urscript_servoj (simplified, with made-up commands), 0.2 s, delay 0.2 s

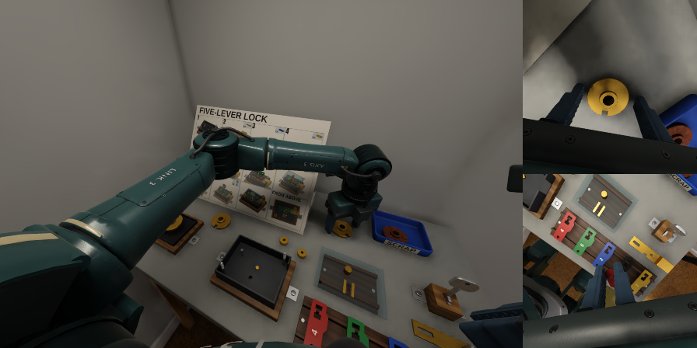R joints 119 56 -78 143 -60 90 -137, 253 -148 174, 14 14 -98, 74 -67 1, 12. L joints 91 6 -93 79 -93 85 -72, 486 -39 15, 9 -1 -100, 58 -81 6, 70. Torso joints 315. Base. Head 24 34. Camera 110 36 401, 75 34 -56, 41 -91 0
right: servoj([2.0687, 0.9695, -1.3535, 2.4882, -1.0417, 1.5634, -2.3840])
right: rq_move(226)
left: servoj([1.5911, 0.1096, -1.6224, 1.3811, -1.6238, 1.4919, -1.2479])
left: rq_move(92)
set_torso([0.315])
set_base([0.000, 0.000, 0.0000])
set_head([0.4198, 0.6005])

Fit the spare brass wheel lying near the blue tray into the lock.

right: servoj([2.0686, 0.9694, -1.3534, 2.4860, -1.0409, 1.5645, -2.3856])
right: rq_move(254)
left: servoj([1.5866, 0.1103, -1.6268, 1.3840, -1.6302, 1.4837, -1.2447])
left: rq_move(194)
set_base([0.000, 0.000, 0.0001])
